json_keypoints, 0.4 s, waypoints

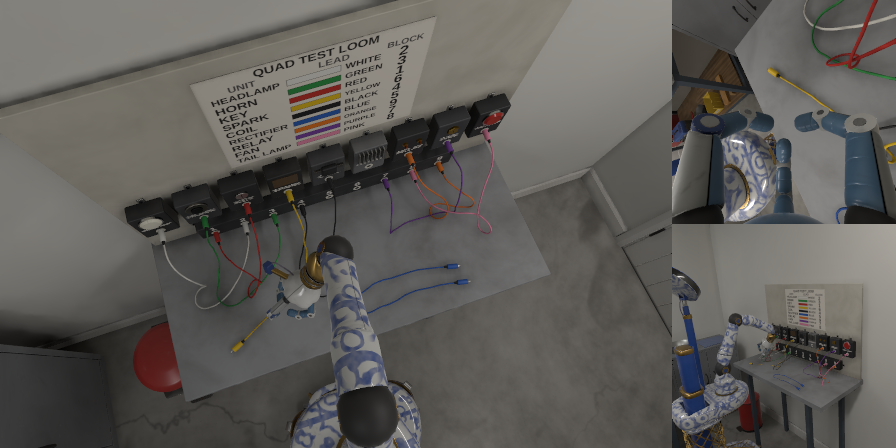R 446 94 132, -17 60 -78, 35 -71 -62, 26, tips 0 -21 133, 18 11 132, -19 11 132. Base. Camera 260 15 1225, 30 -10 -95, -30 -95 0
{"arm": {"points": [466.7, 22.8, 225.7, 438.2, 110.9, 146.0, 454.3, 78.0, 117.4], "thumb": [0.0, -20.9, 132.5], "index": [18.4, 10.9, 132.5], "middle": [-18.6, 10.5, 132.4]}, "base": [0.0, 0.0, 0.000]}

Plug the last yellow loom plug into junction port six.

{"arm": {"points": [459.9, 140.0, 125.3, 416.7, 224.9, 48.6, 432.4, 193.1, 18.7], "index": [18.9, 10.7, 132.9], "middle": [-18.2, 10.6, 132.5]}}
